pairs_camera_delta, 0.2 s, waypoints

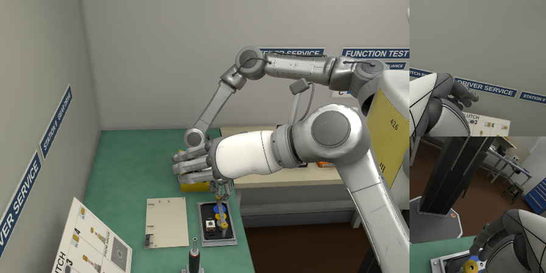R 52 210 1277, -3 84 54, 76 37 -54, 31, tips 15 27 134, 26 74 136, 7 74 135, -11 44 71. L 10 36 626, -35 17 92, 91 -18 38, 104, tips 9 10 133, 25 -112 135, 7 -113 135, -11 -113 131. Camera 1776, 4 -82 -56

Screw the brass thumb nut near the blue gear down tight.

R: position x=-1 y=+2 z=+0 rotation rx=+2.2 ry=-23.7 rz=-16.6 thumb thumb_x=+0 thumb_y=+0 thumb_z=+0 middle middle_x=+0 middle_y=-1 middle_z=+0 ring ring_x=-1 ring_y=+0 ring_z=-1 | L: position x=+0 y=+0 z=-1 rotation rx=+0.0 ry=+0.0 rz=+0.1
